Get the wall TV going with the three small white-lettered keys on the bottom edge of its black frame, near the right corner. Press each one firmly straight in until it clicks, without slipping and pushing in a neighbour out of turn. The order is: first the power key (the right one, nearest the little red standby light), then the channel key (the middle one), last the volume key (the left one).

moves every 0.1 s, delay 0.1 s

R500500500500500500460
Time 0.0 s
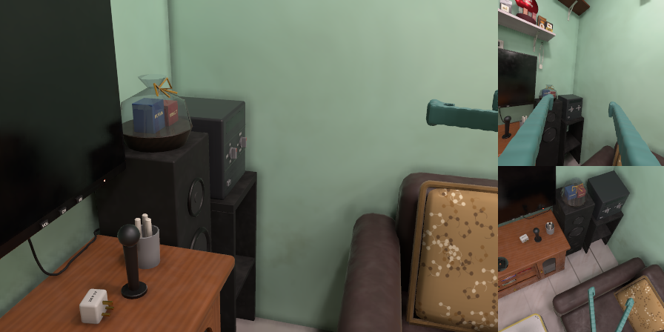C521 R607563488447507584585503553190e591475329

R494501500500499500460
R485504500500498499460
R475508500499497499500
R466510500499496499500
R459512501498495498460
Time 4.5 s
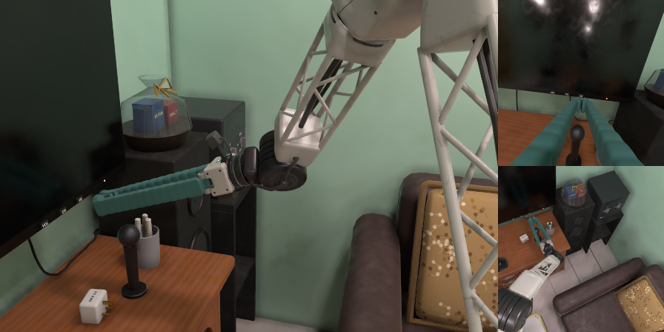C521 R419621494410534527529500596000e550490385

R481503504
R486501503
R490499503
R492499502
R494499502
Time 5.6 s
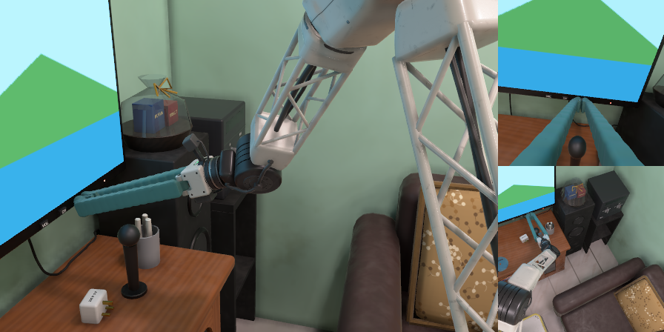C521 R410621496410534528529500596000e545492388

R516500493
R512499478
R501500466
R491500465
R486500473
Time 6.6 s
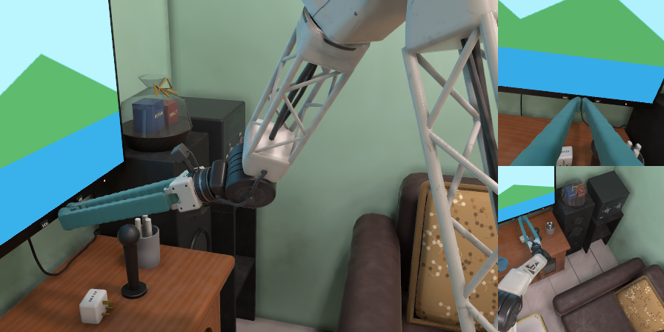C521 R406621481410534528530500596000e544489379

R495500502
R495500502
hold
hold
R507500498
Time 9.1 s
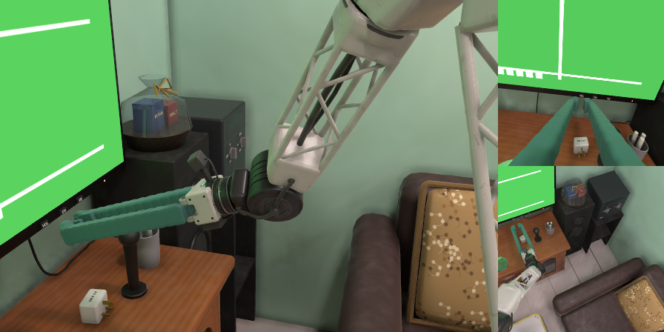C521 R421616461410534528530500595027e558480358

R538479489500499499540
R529484492500499499540
R520489494500500500540
R510494497500500500540
R503498499500500499540
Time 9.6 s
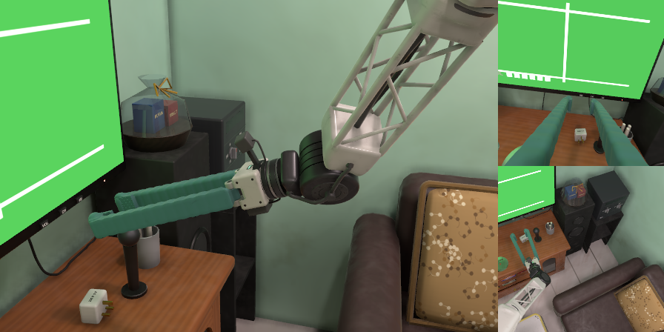C521 R437607456410534528530500595072e568477347

R500500500499500499540
R500500500500500500540
R500500501500500500540
R500500500500500500540
R500499500500500500540
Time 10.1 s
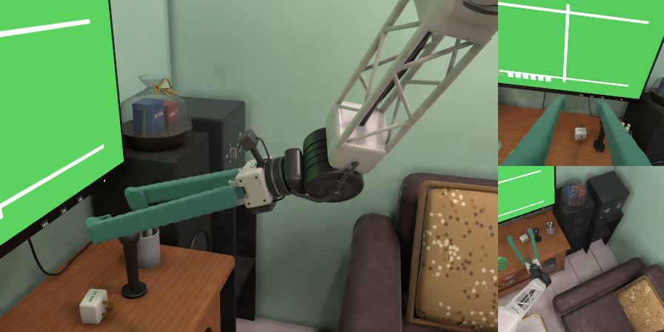C521 R438607456410534528530500596117e568477346

R500500500500500500540
R500500500500500500540
R500500500500500500540
R500500500500500500540
R500500500500500500532
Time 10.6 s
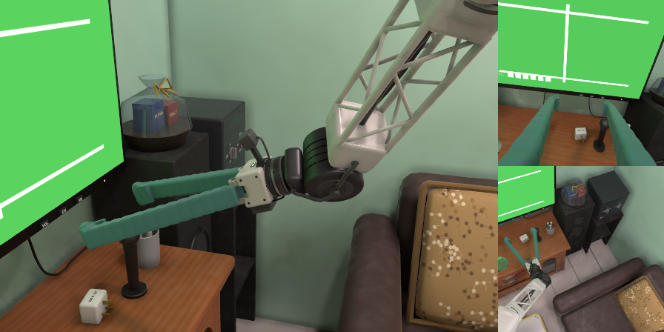C521 R438607456410534528530500596162e568477346

hold
hold
hold
hold
hold
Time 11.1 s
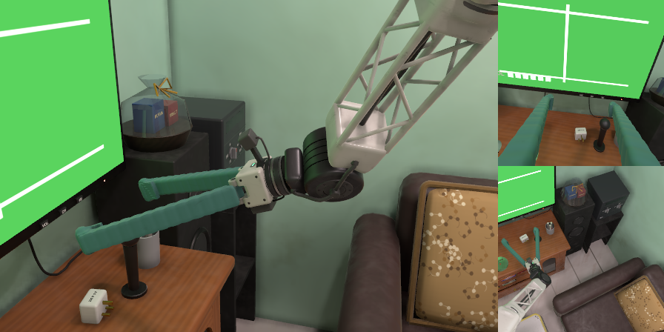C521 R438607456410534528530500596189e568477346

hold
hold
hold
hold
hold
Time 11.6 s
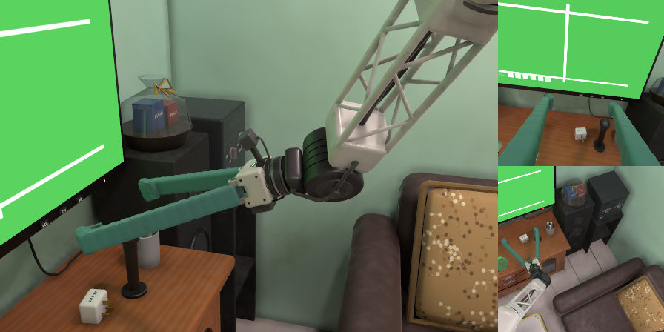C521 R438607456410534528530500596189e568477346

hold
hold
hold
hold
hold
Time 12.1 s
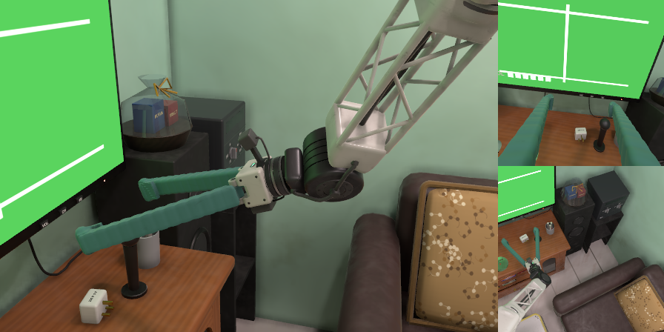C521 R438607456410534528530500596189e568477346

done
